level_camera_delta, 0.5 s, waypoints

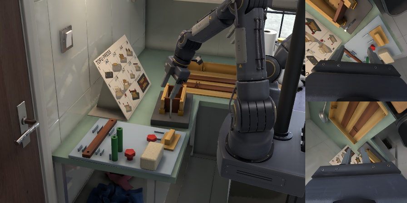R 376 483 1640, -41 85 33, 43 50 -75, 29. L 78 606 1319, -33 94 6, 40 19 -90, 72. Base. Camera 1598, 1 45 89, 100 -3 0

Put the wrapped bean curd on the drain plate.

R500500500 L462568348509439473500 B500500500
